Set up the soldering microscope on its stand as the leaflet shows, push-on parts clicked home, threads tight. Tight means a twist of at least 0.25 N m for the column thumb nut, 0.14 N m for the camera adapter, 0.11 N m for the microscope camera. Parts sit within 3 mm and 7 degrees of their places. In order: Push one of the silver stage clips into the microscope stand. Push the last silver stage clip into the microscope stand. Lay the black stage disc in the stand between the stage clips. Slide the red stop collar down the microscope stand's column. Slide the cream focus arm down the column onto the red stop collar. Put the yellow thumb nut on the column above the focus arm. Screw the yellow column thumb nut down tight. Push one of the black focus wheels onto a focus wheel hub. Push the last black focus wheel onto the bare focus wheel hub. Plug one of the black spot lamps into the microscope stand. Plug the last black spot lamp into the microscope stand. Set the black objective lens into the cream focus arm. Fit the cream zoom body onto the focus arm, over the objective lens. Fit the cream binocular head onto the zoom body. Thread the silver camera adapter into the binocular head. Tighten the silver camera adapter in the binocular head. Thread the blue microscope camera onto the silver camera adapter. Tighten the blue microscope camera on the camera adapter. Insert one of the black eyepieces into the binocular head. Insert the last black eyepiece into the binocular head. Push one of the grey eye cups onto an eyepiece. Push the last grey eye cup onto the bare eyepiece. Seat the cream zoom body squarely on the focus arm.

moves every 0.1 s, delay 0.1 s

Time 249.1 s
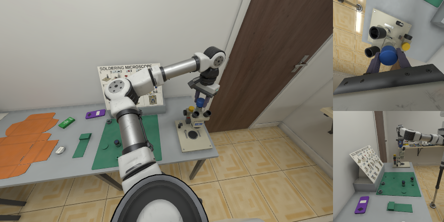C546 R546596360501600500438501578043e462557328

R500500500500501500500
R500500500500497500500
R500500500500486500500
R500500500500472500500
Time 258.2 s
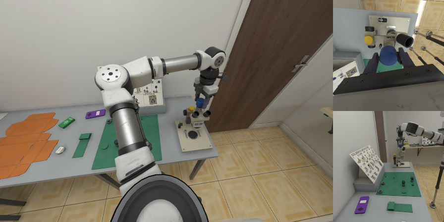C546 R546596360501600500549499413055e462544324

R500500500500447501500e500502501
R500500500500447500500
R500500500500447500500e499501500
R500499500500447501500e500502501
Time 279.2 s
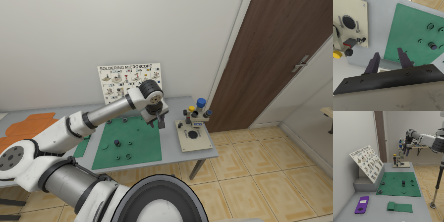C546 R486611339502598521420514442049e412572275

R442522498494483498500
R442522499494484498500
R442522499495484499500
R442523498495483500500
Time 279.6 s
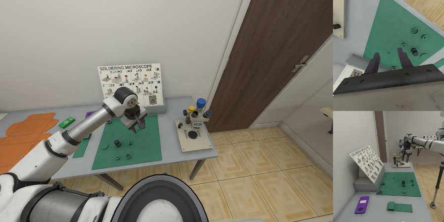C546 R461621339502599513436511424049e409580258

R442522498494483500500
R443522499495484500500e500507485
R448523499496485500500e501509491
R456524499496487500500e501510494
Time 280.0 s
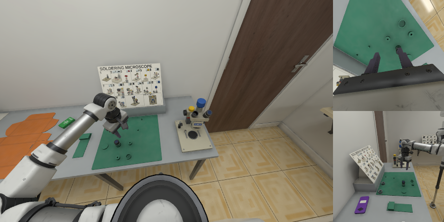C546 R436630338501600505457505410049e408583249

R469528499497491501500
R481531500498495501500
R492529500
R498523500500499501500
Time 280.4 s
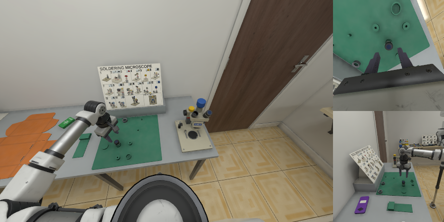C546 R422642337500600500470500405049e409588247

R500513500
hold
hold
R501500500
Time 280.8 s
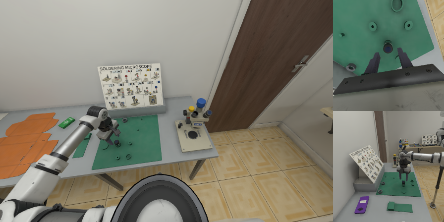C546 R421649337499600500471500404049e409591247

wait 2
R500507500
R500514500500500499500
R500517501
R500515501
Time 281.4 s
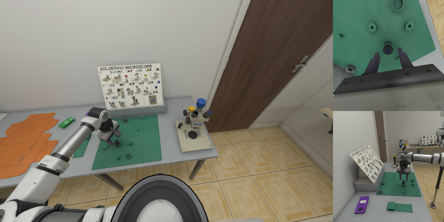C546 R422652337500600500471500404049e409592247

R501514500
R500512499
R500507500
R500503500
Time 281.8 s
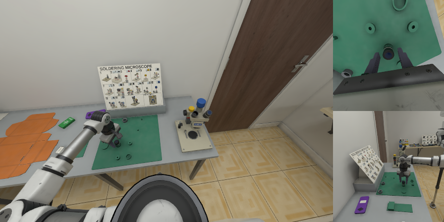C546 R422658337500600500471500404049e410595247

hold
R500500500500500500460
R500500500500500500460
R500500500500500500460
hold
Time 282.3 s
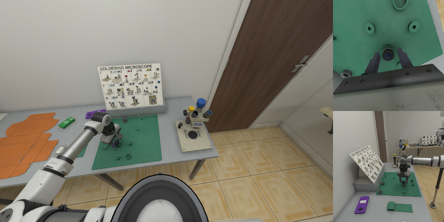C546 R422659337500600500471500404049e410595247

R500500500500500500460
R500500500500500500467
hold
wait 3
R500489500e499497498
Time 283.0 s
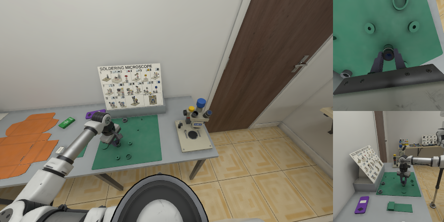C546 R422659337500600500471500404028e410595247

R501477500e498492499
R508465500501503500500e497485499
R518460500502507500500e497483500
R534461501504512500500e498486503
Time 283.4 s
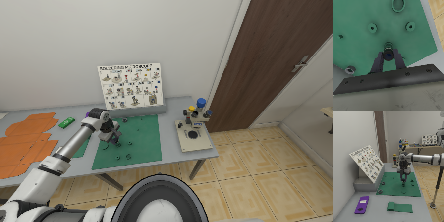C546 R423650337500600501470501405028e409591247

R549466502505516500500e499490508
R556469502505518501500e499492512
R557470501506518501500e499489514
R557470501506519501500e500488520
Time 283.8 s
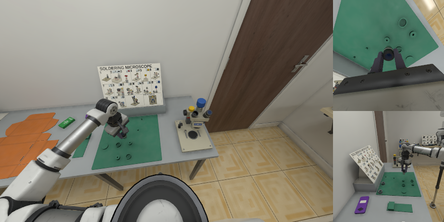C546 R441635338500600508450507414028e408586250

R556470502506519501500e501488525
R556470502506518501500e503486530
R556470501506518502500e505484535
R556469501506519503500
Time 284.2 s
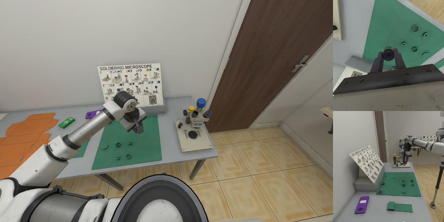C546 R465622339501599517429512431028e409581260

R556470502506519503500
R556469503506518503500
R556469502506518504500
R556469502506518504500
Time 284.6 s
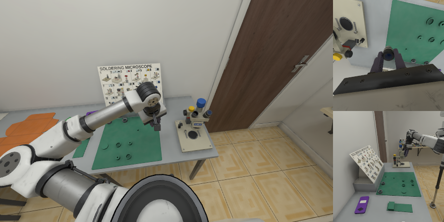C546 R489609339502597525412513454028e413571278

R556470502506518504500
R556469502507517505500
R556469502507517506500
R554471502506517506500
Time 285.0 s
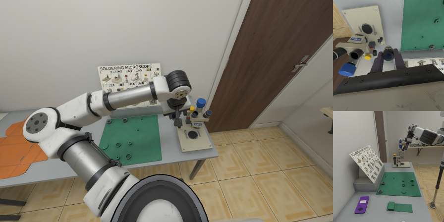C546 R513595340502594533403510479028e426558298

R549475502506516505500
R538486502505513504500e533485524
R527498502504509503500
R514510505502505502500
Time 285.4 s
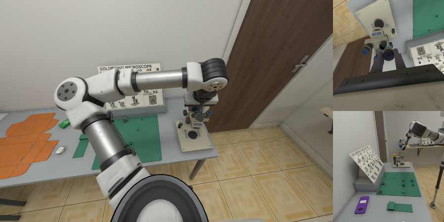C546 R534585340503591541400502502028e443546312

R505516507
R500512505
hold
hold
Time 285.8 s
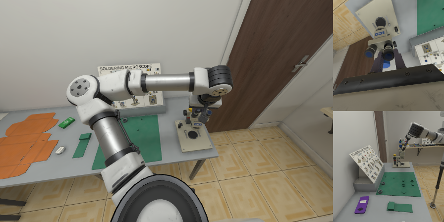C546 R538590342503591542400500506028e446547315

R500500500
hold
R500502501
R500504502
R500505502
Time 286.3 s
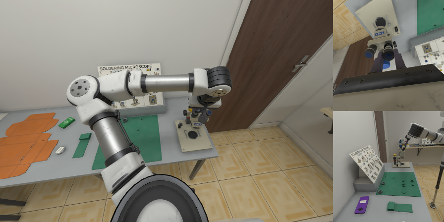C546 R538591343503591542400501506028e446548315

R500505502
R500504502500500499500
R500504502
hold
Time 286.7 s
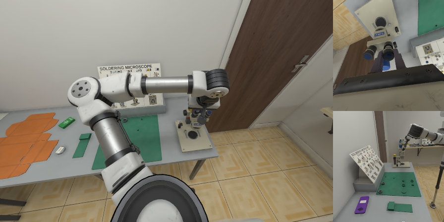C546 R538593344504591542400501506028e445549316

hold
hold
R500506503
R501512505
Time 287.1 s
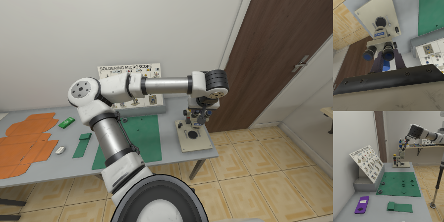C546 R538594344504591542400501506028e445549316

R501511505
R500507503
R500503501
hold
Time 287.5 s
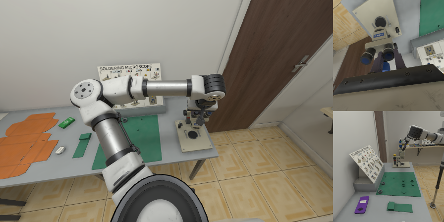C546 R538598346504591542400501506028e445551316

R500501501
hold
R500501501500500500510
hold
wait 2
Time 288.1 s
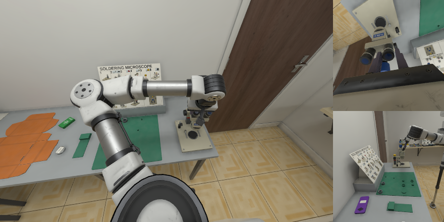C546 R538598346503591542400501506038e445551316

hold
hold
R500490495
R499479491500500500517
R499465489499499500500
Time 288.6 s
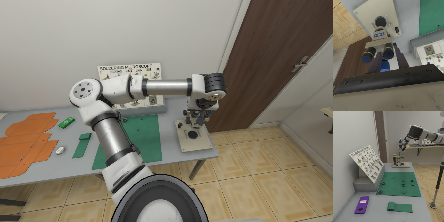C546 R538595345504591542400501506038e445551316

R496459492498499500500
R479474503495498500500
R460496514493496499500e471517482
R449516520493496499500e463531478
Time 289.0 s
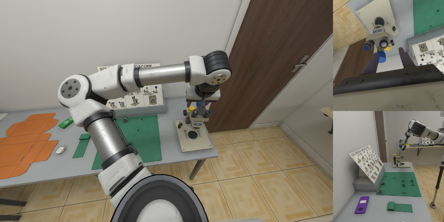C546 R532583344503593538400502504055e443545313

R448527521495496499500
R449532520495497499500
R449533519495497499500
R449533520495497500500
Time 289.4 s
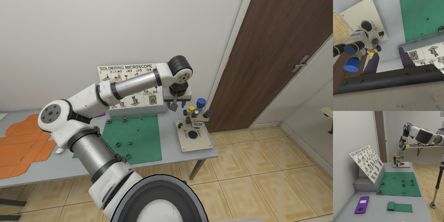C546 R510594353503595530400504498055e428559302

R449532520495496500500
R449532520495496500500
R449532520495497500500
R449532520496497500500
